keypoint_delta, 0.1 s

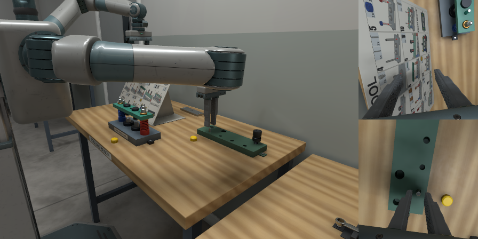R 131 334 911, 0 100 0, -77 0 -64, 27. L -206 119 1235, 0 100 0, -77 0 -63, 70. Base. Camera 399, 0 33 94, 100 0 0

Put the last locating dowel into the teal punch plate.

R500520500500500500500500500 L500500500
